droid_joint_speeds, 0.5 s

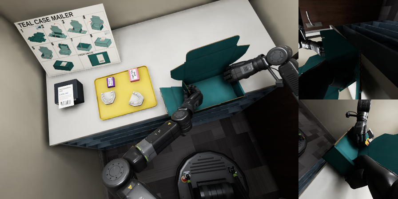R joints 47 12 -29 62 63 -83 -82, 554 -84 894, 21 2 -98, -15 99 -1, 4, tips 15 42 122, 20 60 124, 4 61 124, -13 61 121, -28 62 109. L joints 50 46 -81 102 10 -29 -17, 526 137 888, 82 16 -56, -10 99 14, 0, tips 16 -39 124, 21 -54 125, 5 -51 124, -12 -47 120, -28 -51 109. Torso joints 378. Base. Camera 235 286 1704, 33 5 -94, -13 -99 -10

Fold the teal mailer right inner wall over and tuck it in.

[-0.25, 0.11, 0.04, 0.39, -0.07, 0.27, -0.10, 1.00, -0.005, -0.024, 0.016, 0.001, 0.014, 0.007, -0.001, 0.007, 0.002, 0.000, 0.000, 0.000, 0.000, 0.000, 0.000, 0.00, 0.00, 0.00, 0.00, 0.00, 0.00, 0.00, 1.00, 0.000, 0.000, 0.000, 0.000, 0.000, 0.000, 0.000, 0.000, 0.000, 0.000, 0.000, 0.000, 0.000, 0.000, 0.000, 0.000, 0.000, 0.000, 0.000]
